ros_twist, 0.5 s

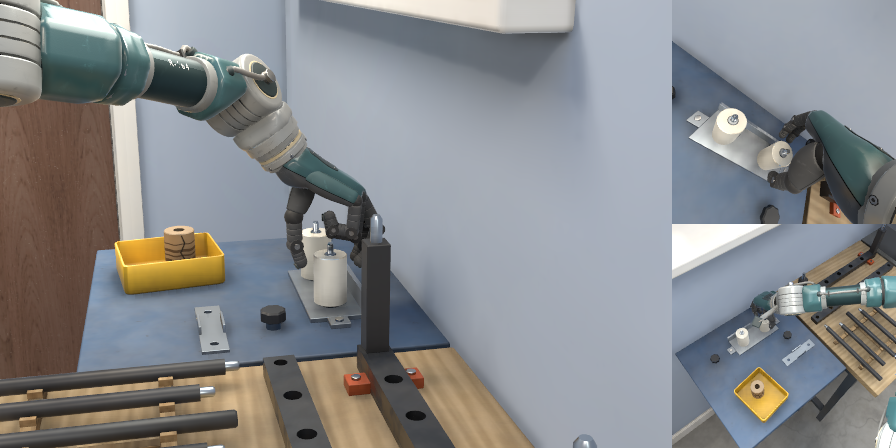R 529 -390 868, -1 0 -100, 94 -35 -1, 54, tips 15 12 124, 24 81 125, 6 81 125, -10 39 65, -21 39 59. Base. Camera 10 -1204 1197, 52 80 -29, 84 -54 0

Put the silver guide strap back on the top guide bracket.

twist: {linear: {x: -0.066, y: 0.007, z: 0.098}, angular: {x: 0.00, y: 0.00, z: 0.00}}
gripper: {position: 0.042}
thumb: {thumb_x: 0.000, thumb_y: 0.013, thumb_z: 0.000}
index: {index_x: 0.000, index_y: -0.011, index_z: 0.000}
middle: {middle_x: 0.000, middle_y: -0.011, middle_z: 0.000}
ring: {ring_x: 0.000, ring_y: 0.002, ring_z: 0.004}
little: {little_x: 0.000, little_y: 0.000, little_z: 0.000}
cmd_vel: {linear: {x: 0.000, y: 0.000}, angular: {z: 0.000}}
